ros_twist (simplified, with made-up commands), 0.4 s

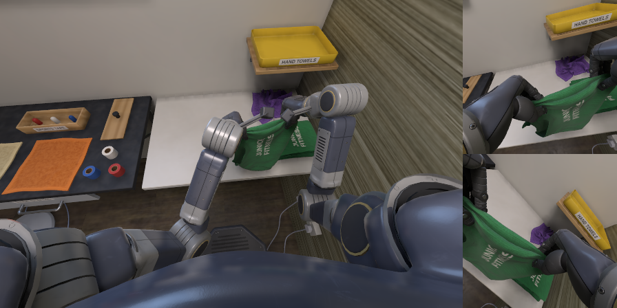R 461 -240 1085, 4 -5 -100, 98 20 3, 2, tips 16 35 126, 22 53 126, 2 51 127, -13 48 122, -28 49 110. L 430 -88 1085, 10 -41 -91, -98 -20 -2, 2, tips 14 -35 125, 21 -52 126, 1 -52 126, -13 -47 121, -27 -49 109. Base. Head -6 60. Camera 99 -9 1536, 50 -5 -87, -11 -99 0

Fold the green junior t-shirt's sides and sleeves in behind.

right_twist: {linear: {x: 0.049, y: 0.091, z: 0.015}, angular: {x: 0.01, y: -0.06, z: -0.12}}
right_gripper: {position: 0.000}
right_thumb: {thumb_x: 0.000, thumb_y: 0.000, thumb_z: 0.000}
right_index: {index_x: 0.000, index_y: 0.000, index_z: 0.000}
right_middle: {middle_x: 0.000, middle_y: 0.000, middle_z: 0.000}
right_ring: {ring_x: 0.000, ring_y: 0.000, ring_z: 0.000}
right_little: {little_x: 0.000, little_y: 0.000, little_z: 0.000}
left_twist: {linear: {x: 0.067, y: 0.093, z: 0.016}, angular: {x: 0.00, y: -0.06, z: -0.10}}
left_gripper: {position: 0.000}
left_thumb: {thumb_x: 0.000, thumb_y: 0.000, thumb_z: 0.000}
left_index: {index_x: 0.000, index_y: 0.000, index_z: 0.000}
left_middle: {middle_x: 0.000, middle_y: 0.000, middle_z: 0.000}
left_ring: {ring_x: 0.000, ring_y: 0.000, ring_z: 0.000}
left_little: {little_x: 0.000, little_y: 0.000, little_z: 0.000}
cmd_vel: {linear: {x: 0.000, y: 0.000}, angular: {z: 0.000}}
head: {pan: 0.00, tilt: 0.00}
